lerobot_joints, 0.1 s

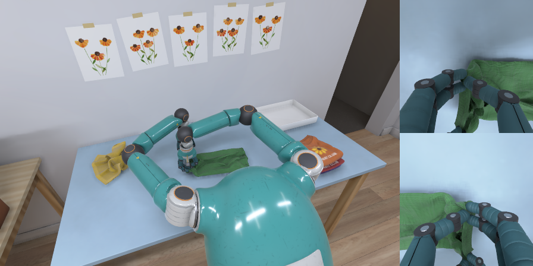R joints 134 20 -81 89 96 -86 16, 423 146 62, 11 1 -99, 14 99 2, 0, tips 0 -4 141, 12 7 144, -12 7 144. L joints 112 56 -64 93 -88 98 -36, 551 122 62, 0 0 -100, -15 -99 0, 0, tips 0 4 141, 12 -7 144, -12 -7 144. Torso joints 324. Base. Camera -316 264 843, 77 -20 -60, -30 -95 -6
{"right_j1.pos": 134.2, "right_j2.pos": 20.4, "right_j3.pos": -80.9, "right_j4.pos": 89.3, "right_j5.pos": 95.9, "right_j6.pos": -85.5, "right_j7.pos": 15.9, "right_grip.pos": 0, "right_thumb_x.pos": 0.0, "right_thumb_y.pos": -3.5, "right_thumb_z.pos": 140.7, "right_index_x.pos": 11.5, "right_index_y.pos": 7.1, "right_index_z.pos": 144.3, "right_middle_x.pos": -11.5, "right_middle_y.pos": 7.0, "right_middle_z.pos": 144.3, "left_j1.pos": 112.5, "left_j2.pos": 55.8, "left_j3.pos": -64.4, "left_j4.pos": 93.5, "left_j5.pos": -87.9, "left_j6.pos": 97.7, "left_j7.pos": -35.6, "left_grip.pos": 0, "left_thumb_x.pos": 0.0, "left_thumb_y.pos": 4.3, "left_thumb_z.pos": 140.9, "left_index_x.pos": 11.5, "left_index_y.pos": -7.4, "left_index_z.pos": 144.4, "left_middle_x.pos": -11.5, "left_middle_y.pos": -7.4, "left_middle_z.pos": 144.3, "t1.pos": 323.9, "forward.pos": 0.0, "left.pos": 0.0, "turn_left.pos": 0.0}

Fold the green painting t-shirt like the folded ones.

{"right_j1.pos": 135.0, "right_j2.pos": 23.9, "right_j3.pos": -79.3, "right_j4.pos": 93.0, "right_j5.pos": 97.4, "right_j6.pos": -87.2, "right_j7.pos": 16.5, "right_grip.pos": 0, "right_thumb_x.pos": 0.0, "right_thumb_y.pos": 17.0, "right_thumb_z.pos": 127.5, "right_index_x.pos": 11.5, "right_index_y.pos": -12.3, "right_index_z.pos": 134.0, "right_middle_x.pos": -11.5, "right_middle_y.pos": -13.5, "right_middle_z.pos": 133.2, "left_j1.pos": 115.0, "left_j2.pos": 53.5, "left_j3.pos": -63.9, "left_j4.pos": 92.1, "left_j5.pos": -86.7, "left_j6.pos": 99.6, "left_j7.pos": -33.9, "left_grip.pos": 0, "left_thumb_x.pos": 0.0, "left_thumb_y.pos": -17.5, "left_thumb_z.pos": 126.9, "left_index_x.pos": 11.5, "left_index_y.pos": 13.0, "left_index_z.pos": 133.3, "left_middle_x.pos": -11.5, "left_middle_y.pos": 12.8, "left_middle_z.pos": 133.3, "t1.pos": 323.9, "forward.pos": -0.1, "left.pos": 0.1, "turn_left.pos": 0.0}
